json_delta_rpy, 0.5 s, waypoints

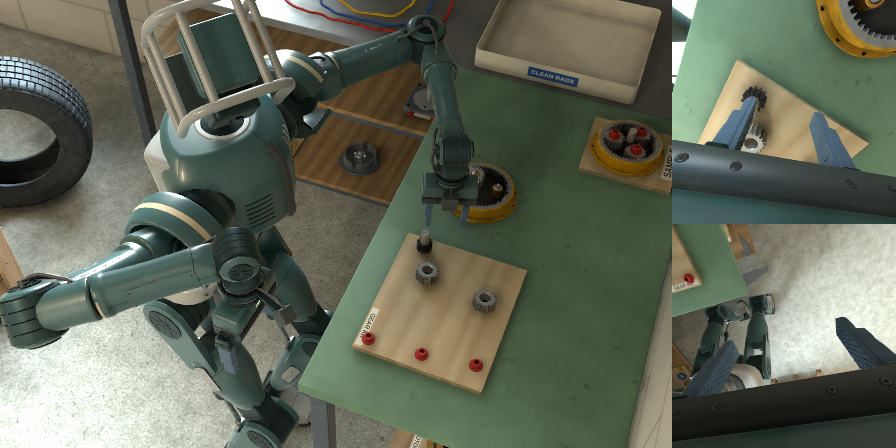R 260 -325 336, 0 0 -100, 0 -100 0, 110. L 394 236 93, -1 0 -100, 93 37 -1, 62. Base. Camera 730 -944 1500, -29 58 -76, 90 43 -2

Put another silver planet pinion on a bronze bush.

{"right": {"position": {"x": 0.0, "y": 0.0, "z": -0.4}, "rotation": {"roll": 0.1, "pitch": 0.0, "yaw": 0.0}}, "left": {"position": {"x": 0.3, "y": -92.0, "z": -16.0}, "rotation": {"roll": -0.3, "pitch": -0.5, "yaw": -8.4}}, "base": {"forward": -0.1, "left": 0.1, "turn_left": 0.0}}
